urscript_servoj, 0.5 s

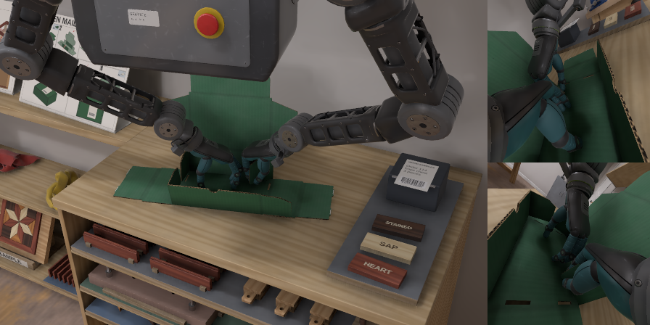R joints 18 33 -76 90 25 -21 -4, 334 -14 21, 14 7 -99, 35 93 11, 0, tips 17 44 123, 19 57 126, 4 53 124, -11 49 120. L joints 21 42 -84 97 18 -24 19, 292 71 17, -1 -2 -100, -49 87 -1, 63, tips 15 -5 124, 21 -82 125, 4 -83 124, -12 -86 122. Torso joints 717. Base. Camera -904 -357 897, 81 24 -54, 28 -96 -2
servoj([0.3205, 0.5730, -1.3305, 1.5662, 0.4415, -0.3619, -0.0776]) # right
rq_move(255) # right
set_thumb([0.017, 0.044, 0.123]) # right
set_index([0.019, 0.057, 0.126]) # right
set_middle([0.004, 0.053, 0.124]) # right
set_ring([-0.011, 0.049, 0.120]) # right
servoj([0.3731, 0.7298, -1.4672, 1.6892, 0.3071, -0.4116, 0.3292]) # left
rq_move(89) # left
set_thumb([0.015, -0.005, 0.124]) # left
set_index([0.021, -0.082, 0.125]) # left
set_middle([0.004, -0.083, 0.124]) # left
set_ring([-0.012, -0.086, 0.122]) # left
set_torso([0.717])
set_base([0.000, 0.000, 0.0000])

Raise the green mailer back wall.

servoj([0.2956, 0.5511, -1.3163, 1.5288, 0.4030, -0.3681, -0.0733]) # right
set_thumb([0.018, 0.061, 0.115]) # right
set_index([0.020, 0.042, 0.120]) # right
set_middle([0.005, 0.048, 0.122]) # right
set_ring([-0.012, 0.050, 0.120]) # right
servoj([0.3596, 0.7188, -1.4670, 1.6566, 0.2933, -0.4058, 0.3303]) # left
rq_move(93) # left
set_thumb([0.015, -0.008, 0.124]) # left
set_index([0.021, -0.085, 0.125]) # left
set_middle([0.004, -0.085, 0.125]) # left
set_torso([0.715])
set_base([0.000, 0.000, 0.0002])
